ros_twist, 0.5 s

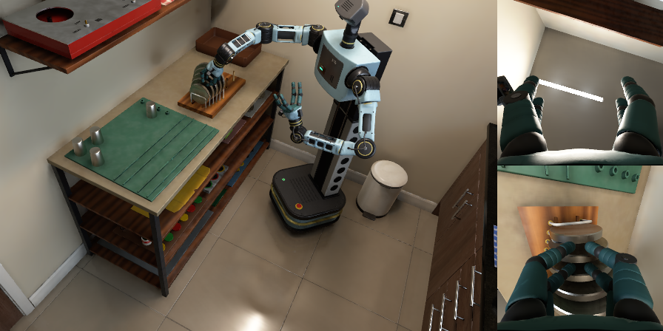R 652 -274 1020, 31 -33 -89, 62 -64 45, 13, tips 19 -14 131, 19 15 131, -19 14 131, -19 -15 131. L 404 131 1195, 24 -41 88, 89 46 -4, 112, tips 19 66 131, 19 -66 131, -19 -66 131, -19 66 131. Base. Camera 1136 1332 2128, -31 -63 -72, -93 35 10

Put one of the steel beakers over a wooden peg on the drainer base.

right_twist: {linear: {x: 0.005, y: 0.004, z: -0.001}, angular: {x: 0.00, y: 0.00, z: 0.00}}
right_gripper: {position: 0.012}
right_thumb: {thumb_x: 0.000, thumb_y: 0.000, thumb_z: 0.000}
right_index: {index_x: 0.000, index_y: 0.000, index_z: 0.000}
right_middle: {middle_x: 0.000, middle_y: 0.000, middle_z: 0.000}
right_ring: {ring_x: 0.000, ring_y: 0.000, ring_z: 0.000}
left_twist: {linear: {x: 0.000, y: 0.000, z: 0.000}, angular: {x: 0.00, y: 0.00, z: 0.00}}
left_gripper: {position: 0.112}
left_thumb: {thumb_x: 0.000, thumb_y: 0.000, thumb_z: 0.000}
left_index: {index_x: 0.000, index_y: 0.000, index_z: 0.000}
left_middle: {middle_x: 0.000, middle_y: 0.000, middle_z: 0.000}
left_ring: {ring_x: 0.000, ring_y: 0.000, ring_z: 0.000}
cmd_vel: {linear: {x: 0.000, y: 0.000}, angular: {z: 0.000}}
